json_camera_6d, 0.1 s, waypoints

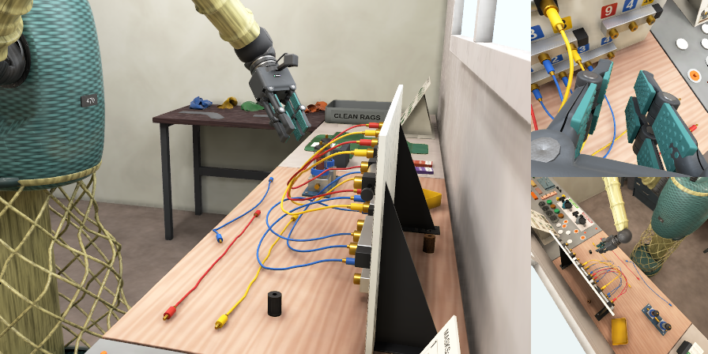R 58 -102 1129, 37 84 -39, -85 14 -50, 26. Camera 527, 0 -96 -27
{"arm": {"position": [0.058, -0.102, 1.129], "rotation": [0.365, -0.518, -0.774, -0.855, 0.143, -0.499], "gripper": 0.026}}

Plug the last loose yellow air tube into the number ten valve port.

{"arm": {"position": [0.016, -0.079, 1.064], "rotation": [0.253, -0.505, -0.825, -0.933, 0.097, -0.346], "gripper": 0.026}}
